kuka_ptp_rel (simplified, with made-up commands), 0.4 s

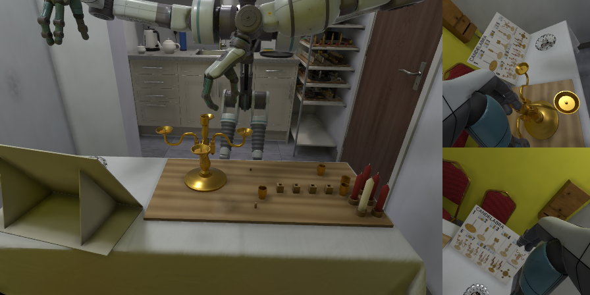R joints 32 97 13 114 88 -72 26, 604 -509 487, 0 0 -100, 100 0 0, 119, tips 21 -14 152, 30 130 154, 6 130 154. L joints 134 36 -108 126 75 -56 43, 563 -30 294, -3 15 -99, -62 78 14, 55, tips 21 -20 153, 34 -95 154, 9 -96 154. Torso joints 461. Base. Camera 1419 96 565, -88 -14 -46, -16 99 1

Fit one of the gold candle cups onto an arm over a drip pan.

R: PTP_REL {A1 -0.22, A2 0.04, A3 -0.08, A4 0.09, A5 -0.09, A6 0.16, A7 0.11}
L: PTP_REL {A1 -4.53, A2 8.95, A3 -2.91, A4 -4.39, A5 -4.72, A6 6.15, A7 -5.25}
L: GRIP(55.4)
SET_torso({t1 1.3})
